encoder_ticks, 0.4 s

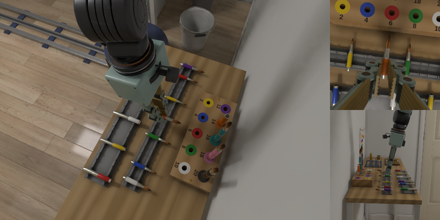R joints -34 47 104 23 23 105, 682 494 879, 2 20 -98, 100 -5 1, 12. Torso joints 164. Camera 882 596 1427, -36 -15 -92, -37 93 -1
1666,2585,3231,2309,2310,3248,12,164

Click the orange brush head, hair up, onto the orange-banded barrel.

1707,2558,3296,2695,2307,2842,0,164
